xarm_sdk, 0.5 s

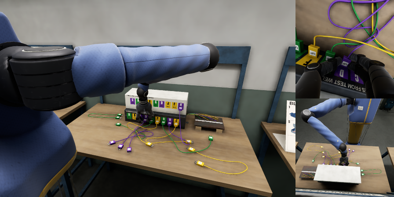R 801 -226 49, 28 4 -96, -31 95 -6, 16, tips 0 -19 175, 15 21 177, -15 19 178. Base. Camera -221 -563 667, 88 27 -38, 29 -96 -2
arm.set_servo_cartesian([800.7, -225.8, 49.1, -176.7, 16.3, -160.7])
arm.set_gripper_position(90)
arm.move_thumb(0.0, -18.7, 174.9)
arm.move_index(15.2, 20.9, 177.3)
arm.move_middle(-15.2, 19.0, 177.7)
base.move(0.0, 0.0, 0.0)

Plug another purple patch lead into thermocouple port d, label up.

arm.set_servo_cartesian([804.1, -232.5, 48.5, -177.6, 17.2, -154.0])
arm.set_gripper_position(3)
arm.move_thumb(0.0, 3.6, 164.8)
arm.move_index(15.2, 0.3, 169.3)
arm.move_middle(-15.2, -3.4, 168.5)
base.move(0.4, 0.1, 0.1)
